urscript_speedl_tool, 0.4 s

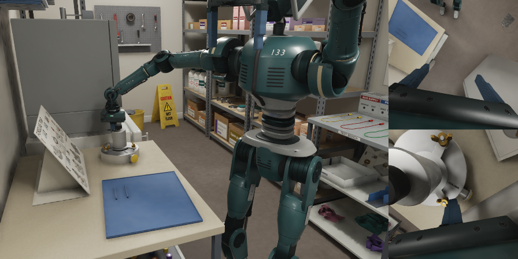R -395 510 1490, -1 100 -1, -100 -1 1, 0. L 84 30 693, 0 100 0, 71 0 -71, 110. Base. Camera 594, 0 31 95, 100 0 0

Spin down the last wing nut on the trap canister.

speedl(in_tool([-0.004, -0.107, 0.000, 0.00, 0.00, 0.00]), a=5) # right
rq_move(254) # right
speedl(in_tool([0.000, 0.000, 0.000, 0.00, 0.00, 0.00]), a=5) # left
rq_move(0) # left
set_base([0.000, 0.000, 0.000])
